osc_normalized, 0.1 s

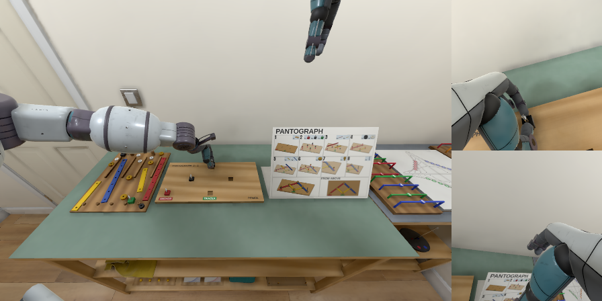R 689 -14 528, 0 0 -100, 99 -11 0, 119, tips 21 -14 152, 30 130 154, 6 130 155. L 693 285 41, -1 -35 -94, -89 -43 17, 7, tips 25 -37 134, 28 -73 136, 9 -56 78. Base. Camera 210 30 570, 72 27 -63, 35 -94 0

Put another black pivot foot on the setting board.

[0.000, 0.000, 0.000, 0.000, 0.000, 0.000, -1.00, 0.000, 0.000, 0.000, 0.000, 0.000, 0.000, 0.000, 0.000, 0.000, 0.000, 0.006, -0.015, -0.018, 0.009, -0.007, 1.00, 0.000, 0.000, 0.000, 0.000, 0.000, 0.000, 0.000, 0.000, 0.000, 0.000, 0.000, 0.000]
